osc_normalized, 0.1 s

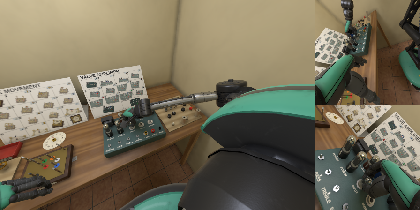R 459 -155 95, 5 2 -100, 97 25 6, 12, tips 15 34 124, 25 60 125, 6 62 124, -10 43 56, -22 41 51. L 316 243 163, 0 0 -100, -26 97 0, 96, tips 15 12 123, 21 -106 124, 4 -106 125, -13 -107 122, -28 -104 102. Base. Head -37 42. Camera 75 -50 589, 58 -45 -68, -60 -80 1

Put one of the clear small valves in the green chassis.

[-0.004, 0.002, 0.002, 0.000, 0.000, 0.000, 1.00, -0.013, -0.081, 0.041, 0.006, 0.042, 0.019, 0.004, 0.037, 0.018, 0.000, 0.000, 0.000, 0.000, 0.000, 0.000, 0.000, 0.000, 0.000, 0.000, 0.000, 0.000, -1.00, 0.000, 0.000, 0.000, 0.000, 0.000, 0.000, 0.000, 0.000, 0.000, 0.000, 0.000, 0.000, 0.000, 0.000, 0.000, 0.000, 0.000, 0.000, 0.000, 0.000]
